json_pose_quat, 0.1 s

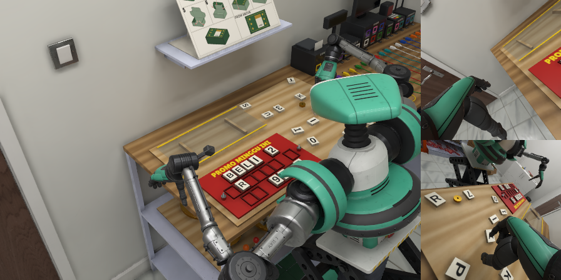R 504 -447 917, 1 0 -100, -38 92 -1, 25, tips 15 19 124, 15 75 125, 6 44 74, -10 40 66, -21 39 60. L 420 420 978, -1 0 -100, -100 0 1, 96, tips 15 12 123, 21 -106 124, 4 -106 125, -13 -107 122, -28 -104 102. Base. Camera -387 890 1898, 62 -48 -62, -64 -77 -5
{"right": {"position": [0.504, -0.447, 0.917], "rotation": [0.006, -0.196, 0.981, -0.003], "gripper": 0.025, "thumb": [0.015, 0.019, 0.124], "index": [0.015, 0.075, 0.125], "middle": [0.006, 0.044, 0.074], "ring": [-0.010, 0.040, 0.066], "little": [-0.021, 0.039, 0.060]}, "left": {"position": [0.420, 0.420, 0.978], "rotation": [0.003, 0.705, -0.709, -0.001], "gripper": 0.096, "thumb": [0.015, 0.012, 0.123], "index": [0.021, -0.106, 0.124], "middle": [0.004, -0.106, 0.125], "ring": [-0.013, -0.107, 0.122], "little": [-0.028, -0.104, 0.102]}, "base": [0.000, 0.000, 0.000]}

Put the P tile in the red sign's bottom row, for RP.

{"right": {"position": [0.504, -0.453, 0.914], "rotation": [0.007, -0.196, 0.981, 0.001], "thumb": [0.015, 0.018, 0.124], "little": [-0.021, 0.039, 0.059]}, "left": {"position": [0.419, 0.414, 0.981], "rotation": [0.001, 0.705, -0.709, -0.004]}, "base": [0.001, -0.036, -0.002]}
